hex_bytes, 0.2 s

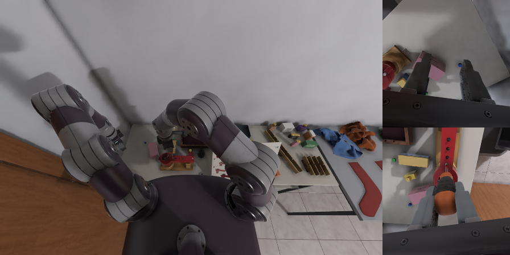R -117 656 313, 0 100 1, 24 1 -97, 29. L -420 712 349, 1 100 -1, -68 1 74, 46. Base. Head 0 56. Camera 1729, 0 83 56, 100 0 0

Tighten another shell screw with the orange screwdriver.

7FE80A8017F980CD4FD0480080080080080080082A800800800800800
